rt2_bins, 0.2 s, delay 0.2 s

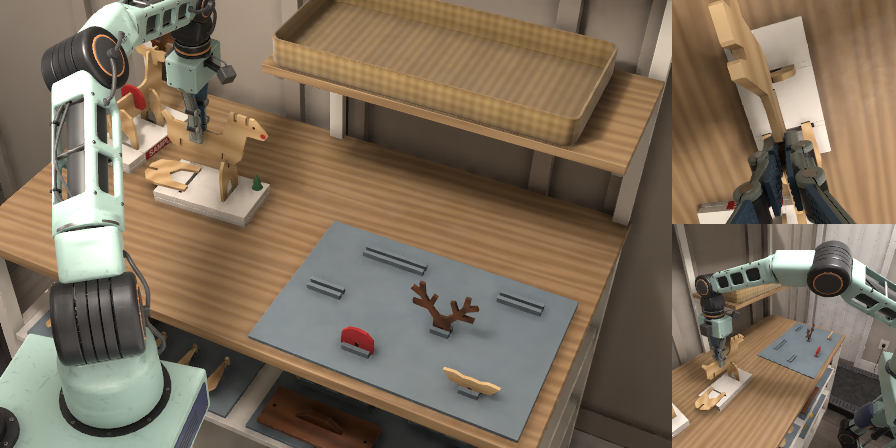R 675 124 979, 2 5 -100, -99 16 -1, 5. Base. Camera -719 -496 2085, 72 18 -67, 25 -97 0

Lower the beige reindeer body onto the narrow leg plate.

0 126 124 131 114 129 127 255 128 128 128
